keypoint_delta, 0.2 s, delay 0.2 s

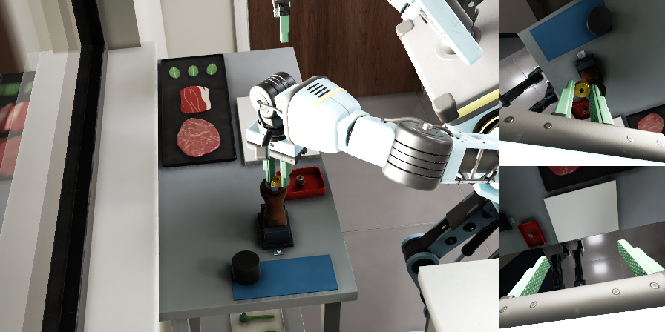R 30 917 1599, -1 100 0, -10 0 100, 110. L 6 1031 1175, 0 100 1, -85 0 53, 24. Camera 1235, -3 65 76, 100 5 0

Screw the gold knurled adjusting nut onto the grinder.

R500499500500501500500501500 L491498549517500484480500516
